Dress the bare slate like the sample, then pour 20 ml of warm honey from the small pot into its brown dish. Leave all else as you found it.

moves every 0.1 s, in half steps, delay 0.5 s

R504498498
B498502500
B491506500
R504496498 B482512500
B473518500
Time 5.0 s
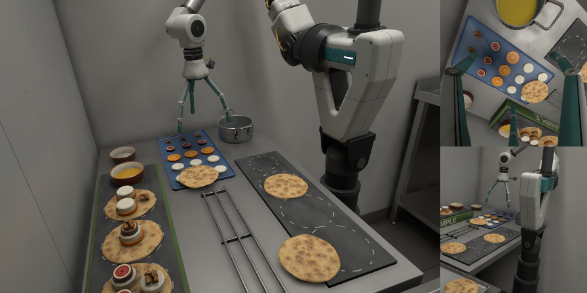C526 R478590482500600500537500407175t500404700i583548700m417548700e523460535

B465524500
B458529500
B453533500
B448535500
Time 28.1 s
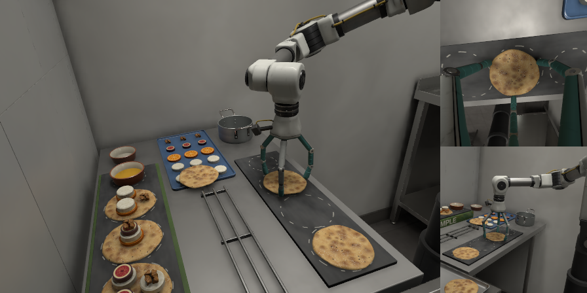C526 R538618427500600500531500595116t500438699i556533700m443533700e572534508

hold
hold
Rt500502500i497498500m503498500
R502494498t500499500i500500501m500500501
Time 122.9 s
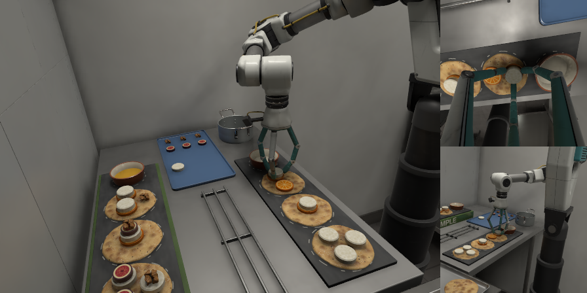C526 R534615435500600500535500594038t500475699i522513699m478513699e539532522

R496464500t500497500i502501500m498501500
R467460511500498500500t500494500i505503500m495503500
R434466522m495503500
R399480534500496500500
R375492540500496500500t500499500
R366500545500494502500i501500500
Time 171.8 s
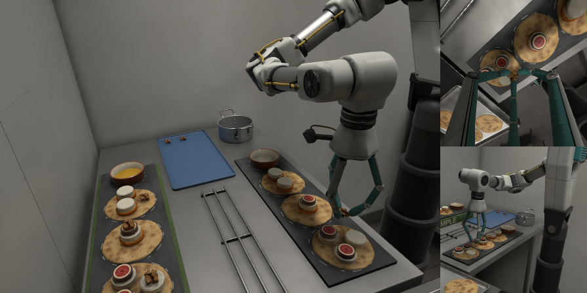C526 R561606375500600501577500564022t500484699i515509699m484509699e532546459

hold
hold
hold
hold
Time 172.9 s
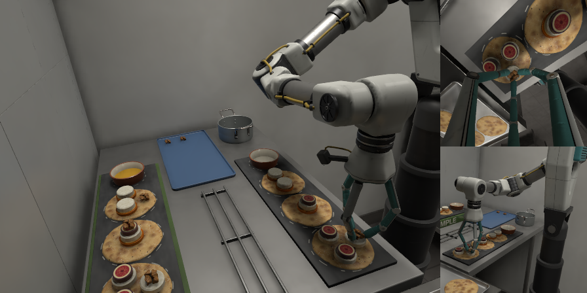C526 R565614369500600500577500564022t500484699i515509699m484509699e536550452

R502496500t500501500i499500500m501499500
R502492500t500499500i500501500m499500500
R502488498t500498500i501501500m499501500
R504476498t500498500i502501500m498501500
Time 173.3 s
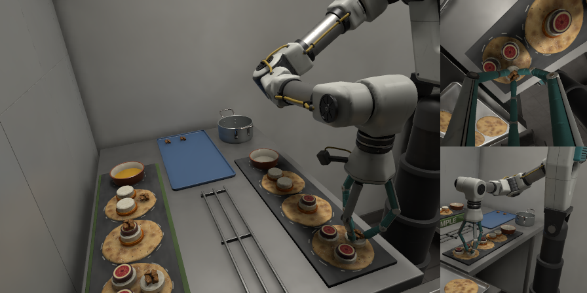C526 R565614369500600500577500564022t500484699i516508699m484509699e536550452

R500466502t500498500i503501500m498501500
R483460528t500493500i505503500m495503500
R459464558
R436476587
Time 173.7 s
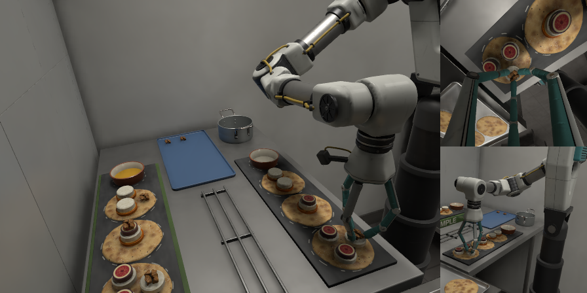C526 R565614369500600500577500564023t500483700i516509699m484509699e536550452

R424488604502498500500
R419496614
R417500616
R417502614504498500500
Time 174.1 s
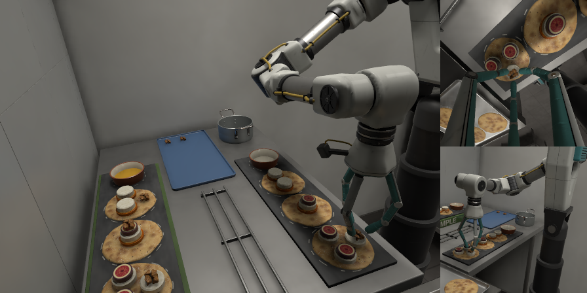C526 R565610369500600500577500564030t500479700i519511699m481511699e535548452

R417504614504498502500
R417504614
R417502614504498502500
R417502616
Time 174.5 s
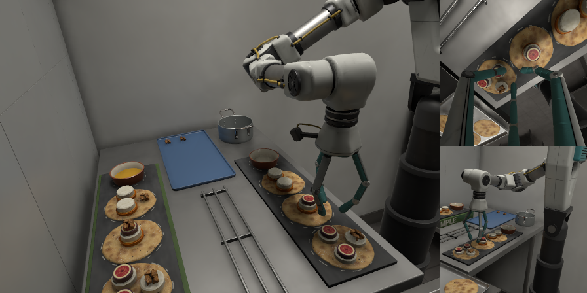C526 R553607385500600500576500565038t500475700i522512699m478513699e530544469

R417502616504496502500
R415502617
R415504617504496502500
R417502614
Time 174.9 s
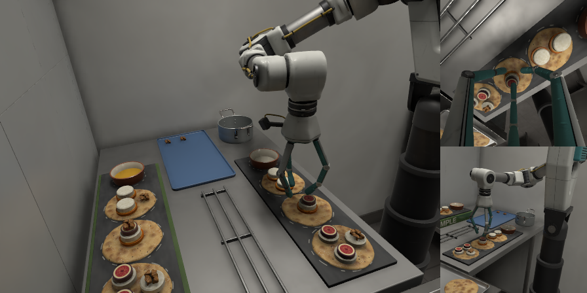C526 R541608401500600502576499565038t500475700i522512699m478513699e529539490

R417502614
R417502614502498502500
R417502616504496502500
R415502617
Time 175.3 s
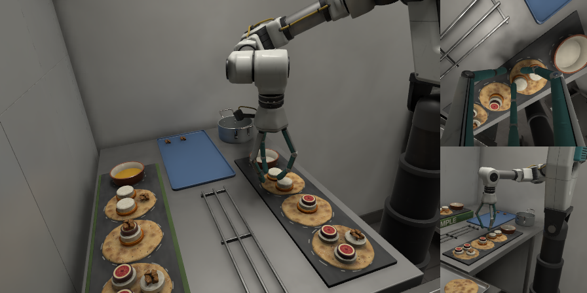C526 R525609422499600503575499567038t500475700i522512699m478513699e532533508

R415502615504496502500
R415502615
R417502616504498502500
R417502616
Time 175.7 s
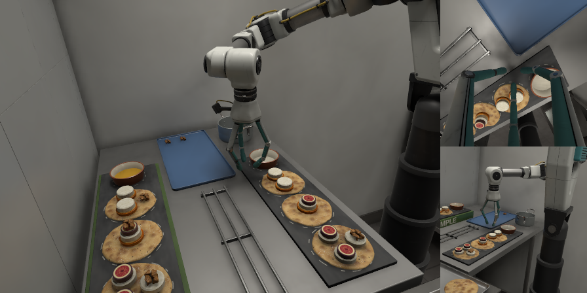C526 R511610440499600504574498568038t500475700i522512699m478513699e537527522

R417502616502498502500
R415502617502498502500
R417502614502496502500
R417502614
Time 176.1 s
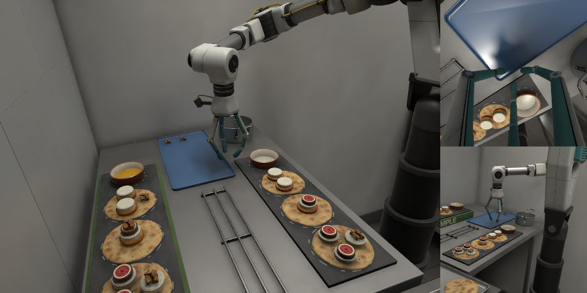C526 R497610459498600506572497569038t500475700i522512699m478513699e541522530

R417502616504498504500
R419502614504498504500
R420502610
R429502599502498502500
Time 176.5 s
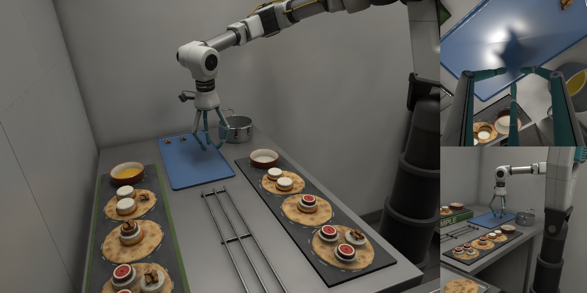C526 R482611478498600508572496570038t500475700i522512699m478513699e544519535

R438504586
R454508567
R466510547
R481508528
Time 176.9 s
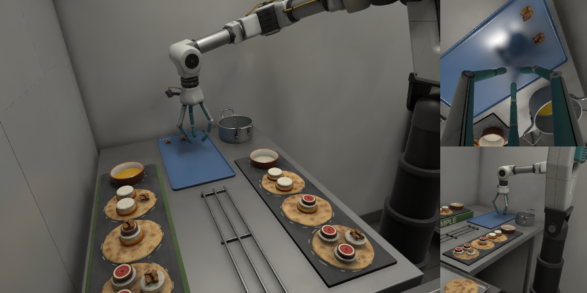C526 R468612497498600509571495571038t500475700i522512699m478513699e544518536

hold
hold
hold
R504496500
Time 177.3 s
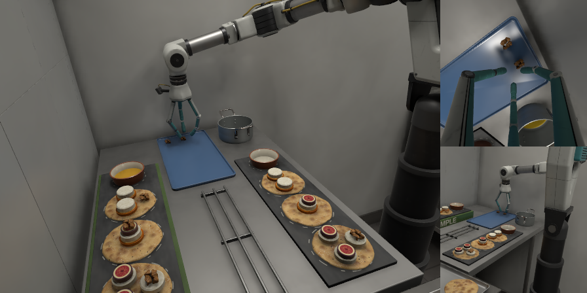C526 R457613511498600509570495571038t500475700i522512699m478513699e542519532

hold
hold
hold
R504494500
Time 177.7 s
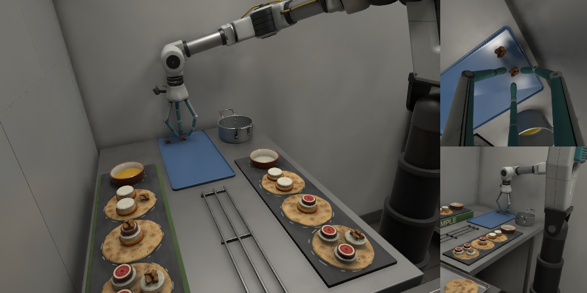C526 R454615515497599510570495571038t500475700i522512699m478513699e541519531

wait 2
R504510500
R504526500
R504534502
R502532502
R504520502
hold
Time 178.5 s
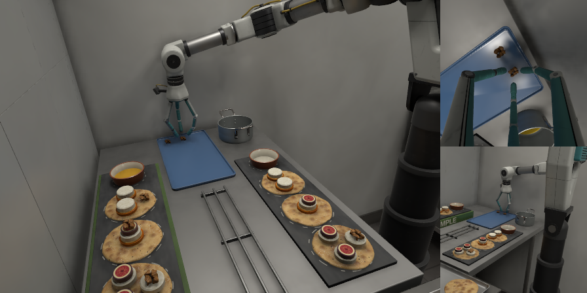C526 R454615515497599510570495571038t500475700i522512699m478513699e541519531

hold
hold
Rt500505500i495497500m504498501
Rt500511500i490495500m509495500
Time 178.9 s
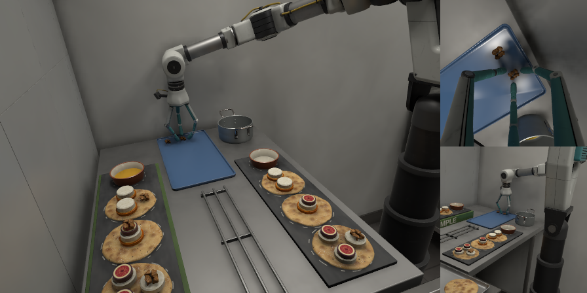C526 R454620516497599510570495571038t500475700i522512699m478513699e541521530

Rt500512500i490495500m509494500
Rt500502499i497499499m502498499
R502500500t500502499i495497498m504497499
hold
R505488493t500504499i495496499m505497499
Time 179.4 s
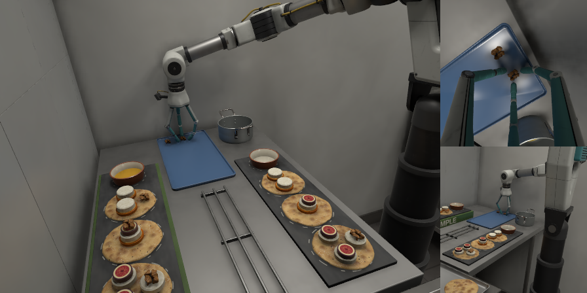C526 R454621516497599510570495571036t500476699i521512699m478513699e541522529

R513472485i496497499m505497499
R529458463
R552456435
R576464408
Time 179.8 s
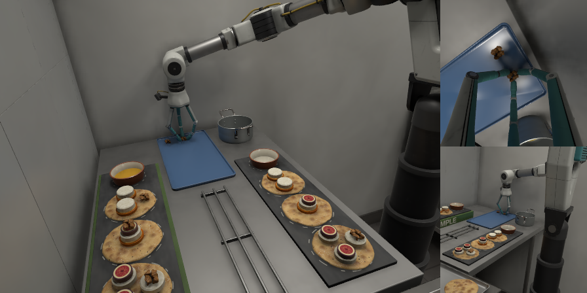C526 R454621516497599510570495571023t500483699i514509699m484510699e541522529

R588474391498498498500
R593480385
R593484383
R595486382496500498500
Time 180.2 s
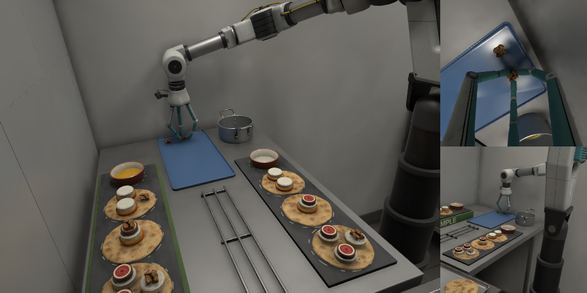C526 R455618514497599510570495571021t500483699i514508699m484509699e541521531

R595488382e500500500
R595488382496500498500
R593486381496498496500
R593488381496498496500
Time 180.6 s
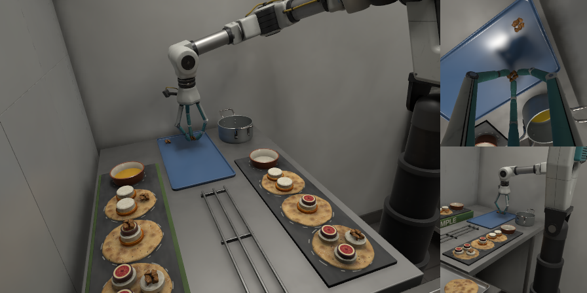C526 R468613499497599509570496572021t500483699i514508699m484509699e545518536

R593486381
R593488383496500498500
R595488382496500498500
R595488382496498498500
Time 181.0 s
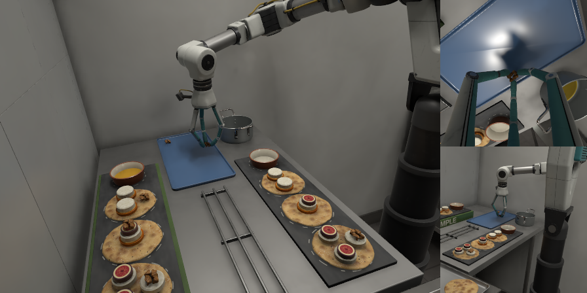C526 R482612480497600508570497572021t500483699i514508699m484509699e545518536

R595488382496498498500
R593488383496498496500
R593486383
R593486383e467532427
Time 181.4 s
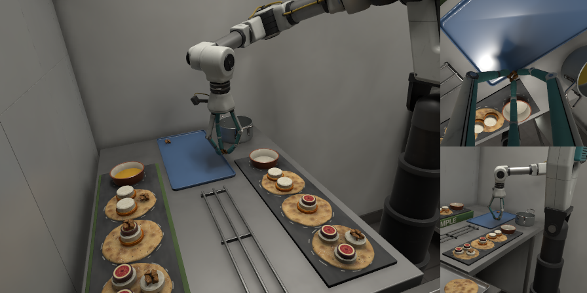C526 R497610461498600506569497572021t500483699i514508699m484509699e543521532

R593486383496500498500e468532419
R593488383
R595488382496498498500
R593488385
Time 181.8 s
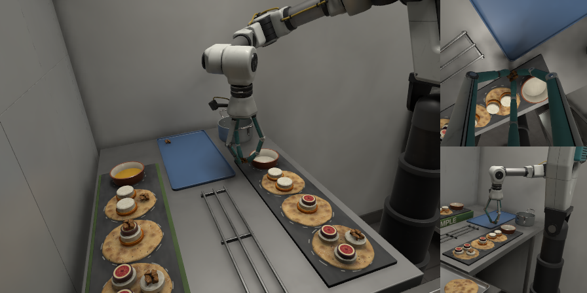C526 R512609442498600504568498573021t500483699i514508699m484509699e538526524

R590490387
R583494398
R570502413498500500500
R554512435
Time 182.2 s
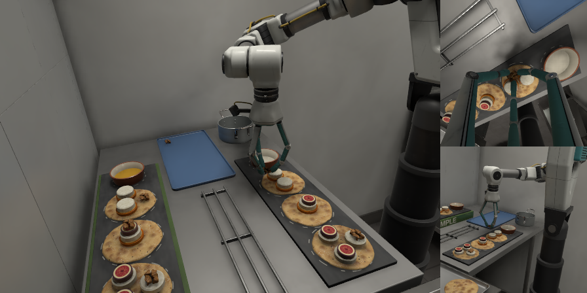C526 R527607424499600502568499573021t500483699i514508699m484509699e533532510

R532522461
R516524482
hold
hold
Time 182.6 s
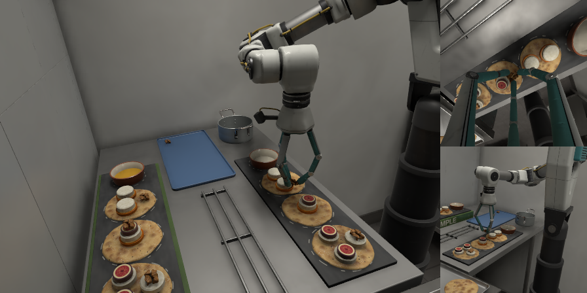C526 R541606406500600501567499574021t500483699i514508699m484509699e529539492

hold
hold
hold
hold
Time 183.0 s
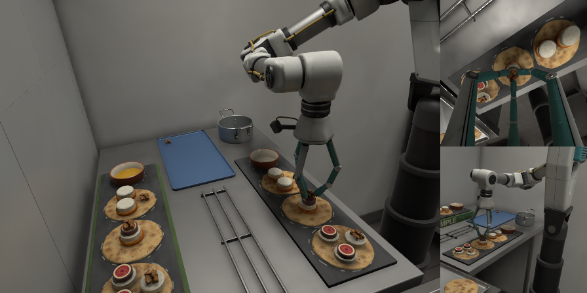C526 R547609398500600500568500574021t500483699i514508699m484509699e530542484

hold
R502500498
hold
hold
Ri496496498m506497498
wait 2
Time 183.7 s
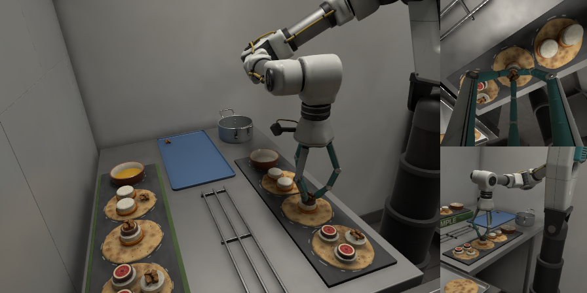C526 R548610398500600500568500574021t500483699i514508699m484509699e530543484

Rt500502500i498499500m503499500
R502496498t500501500i500501500m499500500
R502492500t500499500i501501500
R502488500t500498500i501501500m498501500
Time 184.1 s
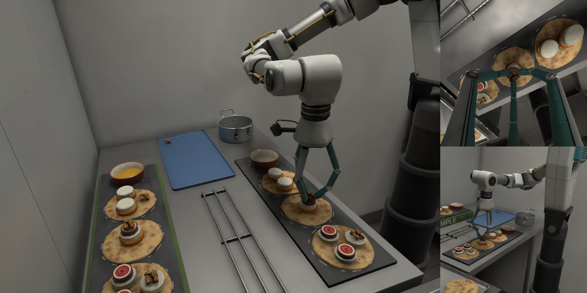C526 R547610397500600500568500574021t500483699i514508699m484509699e530543484

R504476500t500497500i502501500m498501500
R500466502t500497500i502501500m497501500
R478462524t500495500i506503500m496502500
R455466551t500495500i505503500
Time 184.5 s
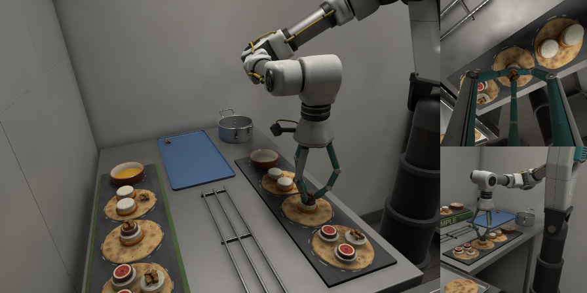C526 R547610397500600500568500574022t500483699i515508699m484510699e530543484

R429478577502500500500
R416490592
R407500599
R405506602502498502500
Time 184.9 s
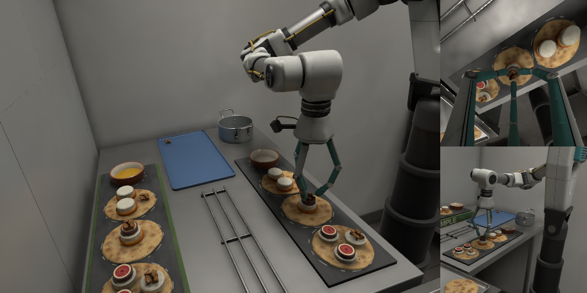C526 R547608398500600500568500574027t500480699i516509699m482511699e529542484

R405508603
R405508603
R407506603502500502500
R405506602504500502500
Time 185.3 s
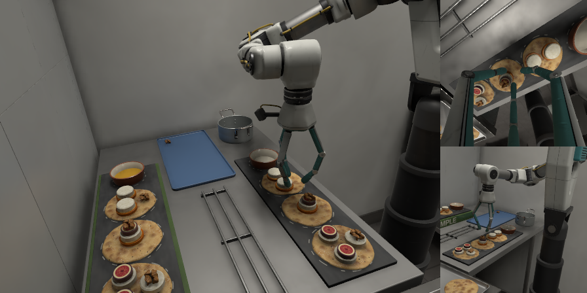C526 R538603408500600500568500574037t500475699i522512699m478512699e529537495

R405508602
R405508602504498502500
R405508603
R405506603
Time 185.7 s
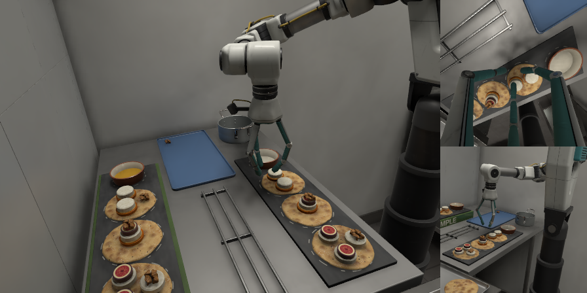C526 R522605424500600501567499574037t500475699i522513699m478512699e532531511

R405506603502498502500
R405506602
R405508603
R405506603504500502500
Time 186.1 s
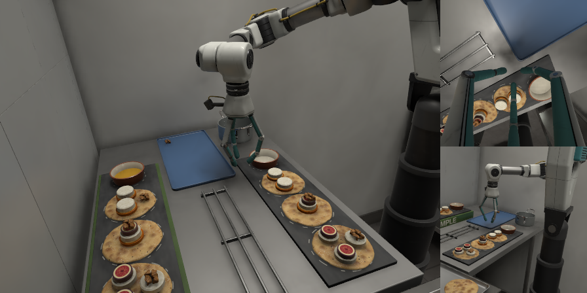C526 R506606440500600503567498574037t500475699i522513699m478512699e536526522

R407506603
R407506601
R405506602502498504500
R405506602502498504500
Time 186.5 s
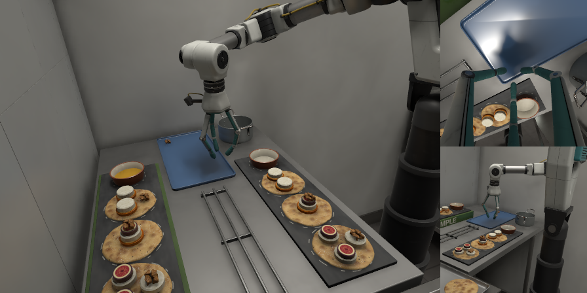C526 R490608457499600504566498575037t500475699i522513699m478512699e539522528

R405506603
R407506603
R409508601504500502500
R413508597
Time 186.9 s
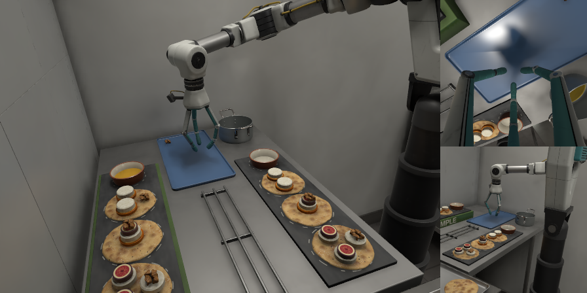C526 R475609474500600505566496575037t500475699i522513699m478512699e540521529

R422508586
R433508575502498504500
R449510557502498504500
R464512542
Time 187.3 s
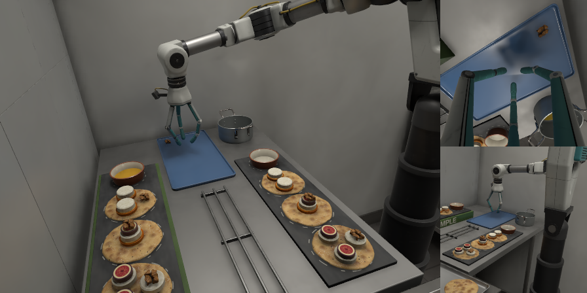C526 R459611490499600506565496576037t500475699i522513699m478512699e538520527

R482508524
hold
hold
hold
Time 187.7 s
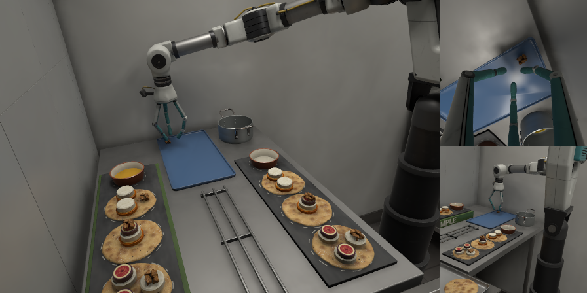C526 R445613505499600507565496576037t500475699i522513699m478512699e532521518

hold
hold
hold
hold
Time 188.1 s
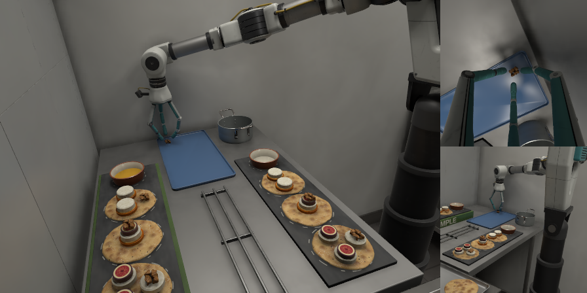C526 R439615510498600507565496576037t500475699i522513699m478512699e529521512

R508494499
hold
hold
R506494497
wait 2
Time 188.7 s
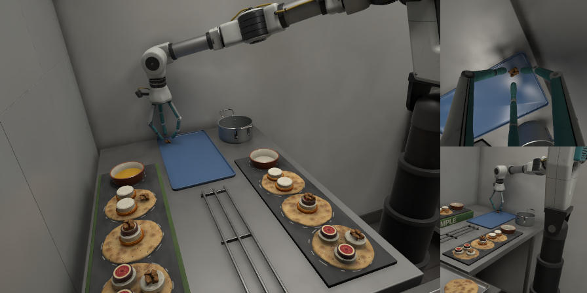C526 R439615511497600508565496576037t500475699i522513699m478512699e529521512

R506510497
R506526499
R506534499
R504532502
R504520502
R506508499
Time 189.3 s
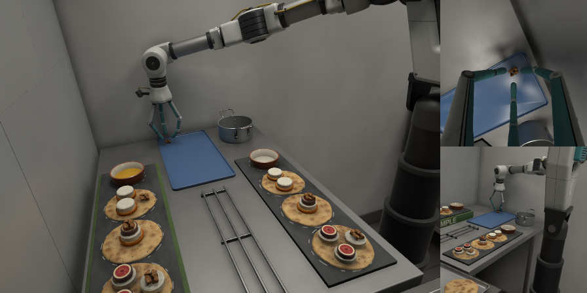C526 R440615511497600508565496576037t500475699i522513699m478512699e530521513

hold
Rm499500500
Rt500499500
hold
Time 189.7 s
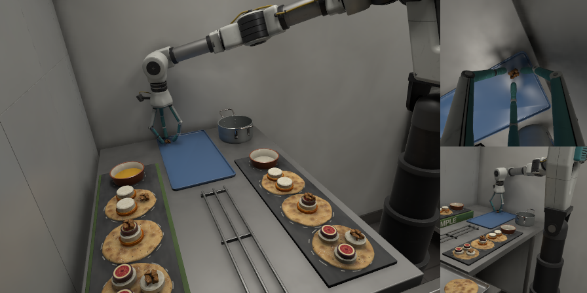C526 R439619511498600507565496576037t500475699i522513699m478512699e529523510

Rt500505500i495497500m504498500
Rt500511500i490494500m509495500
Rt500511500
R506498499t500501500i497498499m502498500
Rt500501499i495497498m504497499
hold
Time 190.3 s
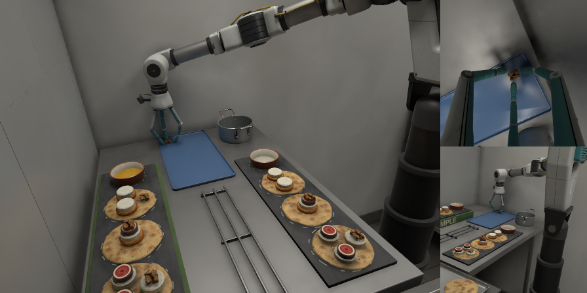C526 R440621511497600507565496576037t500475699i522512699m479512699e529523509

R506486497t500503499i496498499m503498499
R508462497
R523444484500504500500
R553434463500506500500
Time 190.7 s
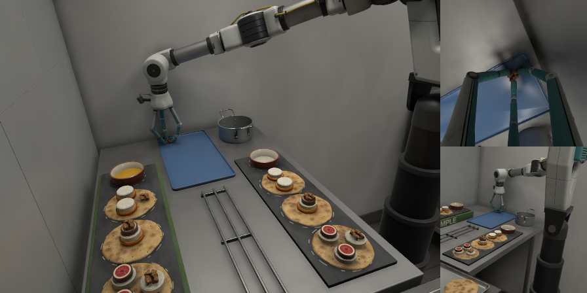C526 R440621511497600507565496576022t500483700i515509700m484510699e529523509

R583444440498510500500
R607462423498512500500
R618476412498514498500
R622488408498516498500
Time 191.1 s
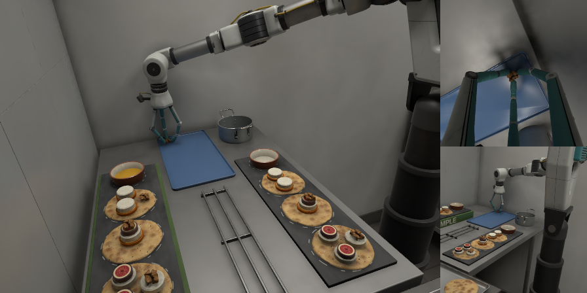C526 R440618511497600508565496576022t500483699i514508699m484509699e529523510

R624492406496516498500
R624494408496518498500
R624494408496518498500
R624494410496518498500
